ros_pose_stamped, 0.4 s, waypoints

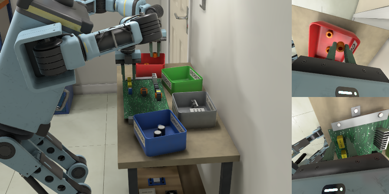R 361 132 31, -1 -1 -100, 99 -13 -1, 34. L 530 329 59, 0 0 -100, 99 -15 0, 24. Base. Camera 128 -1362 660, 18 88 -44, 98 -21 -2
right_pose: {position: {x: 0.3615, y: 0.1325, z: 0.0311}, orientation: {x: 0.751, y: 0.660, z: -0.006, w: 0.002}}
right_gripper: {position: 0.0342}
left_pose: {position: {x: 0.5298, y: 0.3286, z: 0.0589}, orientation: {x: -0.757, y: -0.653, z: -0.001, w: 0.000}}
left_gripper: {position: 0.0238}
base: {forward: 0.0000, left: 0.0000, turn_left: 0.000}

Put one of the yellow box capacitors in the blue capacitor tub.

right_pose: {position: {x: 0.3619, y: 0.1317, z: 0.0156}, orientation: {x: 0.751, y: 0.660, z: -0.004, w: 0.001}}
right_gripper: {position: 0.0002}
left_pose: {position: {x: 0.5338, y: 0.3403, z: 0.0059}, orientation: {x: -0.758, y: -0.652, z: -0.002, w: -0.001}}
left_gripper: {position: 0.0000}
